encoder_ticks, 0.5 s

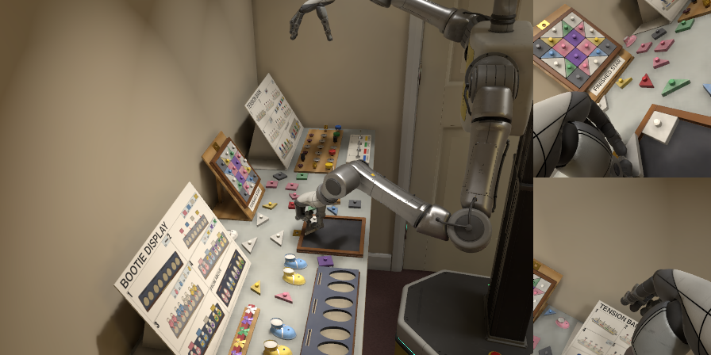R joints 103 43 -55 88 -109 98 -117, 624 -11 518, 5 0 -100, 100 0 5, 104, tips 9 -10 133, 25 112 135, 7 113 135, -11 113 131. L joints -1 41 -6 119 43 -66 0, 531 380 39, 6 -2 -100, -92 40 -6, 0, tips 18 -39 122, 19 -62 124, 7 -47 75, -11 -44 67. Torso joints 768. Camera 195 1583 880, 32 -82 -47, -94 -33 -6
3218,2534,1419,3050,802,3164,719,104,9,-10,133,25,112,135,7,113,135,-11,113,131,2033,2516,1983,3402,2534,1295,2046,0,18,-39,122,19,-62,124,7,-47,75,-11,-44,67,768

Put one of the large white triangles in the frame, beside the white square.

3218,2534,1419,3050,802,3164,719,104,9,-10,133,25,112,135,7,113,135,-11,113,131,2036,2512,1970,3385,2538,1310,2026,0,18,-41,122,19,-59,123,7,-47,75,-11,-44,67,768
